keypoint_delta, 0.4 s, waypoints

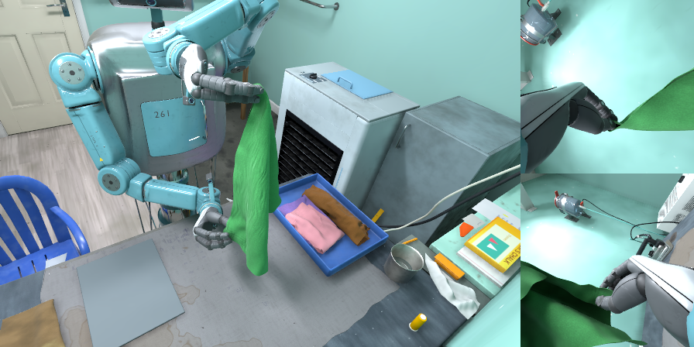R -22 537 430, 72 -42 -55, -59 3 -80, 10, tips 15 34 124, 21 60 125, 4 58 125. L 6 197 427, 97 5 -23, 22 21 95, 0, tips 12 -41 125, 21 -46 124, 6 -50 127. Base. Camera 814, 6 64 77, 100 -9 0

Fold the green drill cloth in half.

R500500500494500492506500508t500506500i500492500m500492500 L500500500t506474489i497515492m499511494
